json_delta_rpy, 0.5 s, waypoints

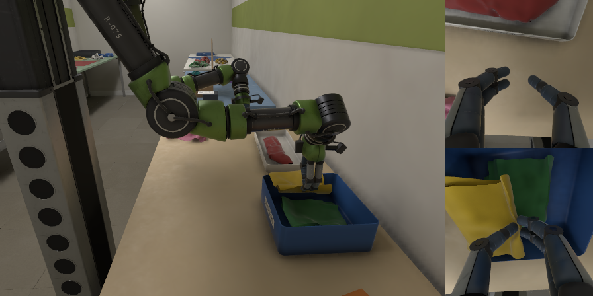R 601 -124 113, 0 0 -100, 0 -100 0, 0, tips 0 -10 145, 12 5 146, -12 7 146. L 470 272 131, 9 0 -100, 0 -100 0, 30, tips 0 24 145, 12 -23 146, -12 -23 146. Base. Camera 333 -788 524, 4 91 -40, 100 -5 0

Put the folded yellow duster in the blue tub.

{"right": {"position": {"x": 0.5, "y": -49.5, "z": -30.7}, "rotation": {"roll": -0.1, "pitch": 0.0, "yaw": 0.0}, "thumb": {"thumb_x": 0.0, "thumb_y": 26.8, "thumb_z": -16.3}, "index": {"index_x": 0.0, "index_y": -21.1, "index_z": -11.7}, "middle": {"middle_x": 0.0, "middle_y": -20.5, "middle_z": -10.4}}, "left": {"thumb": {"thumb_x": 0.0, "thumb_y": 0.3, "thumb_z": 0.0}, "index": {"index_x": 0.0, "index_y": -0.2, "index_z": 0.0}, "middle": {"middle_x": 0.0, "middle_y": -0.7, "middle_z": -0.1}}, "base": {"forward": 0.1, "left": -0.2, "turn_left": 0.0}}
